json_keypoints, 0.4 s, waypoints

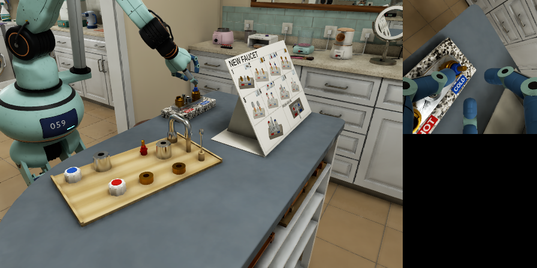R 421 364 978, 1 71 -70, 91 28 30, 40, tips 0 -28 147, 25 14 146, -24 14 147. Camera 1140 -494 1292, -55 70 -45, 79 62 0
{"arm": {"points": [419.3, 278.6, 1062.8, 393.5, 355.3, 969.2, 448.1, 372.3, 987.4], "thumb": [0.0, -28.1, 147.0], "index": [24.6, 13.8, 146.4], "middle": [-23.9, 14.1, 146.9]}}

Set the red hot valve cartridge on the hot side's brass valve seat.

{"arm": {"points": [446.7, 139.6, 1068.4, 432.7, 217.4, 973.2, 489.0, 227.2, 991.9], "index": [24.1, 14.5, 146.4], "middle": [-24.1, 14.1, 146.9]}}
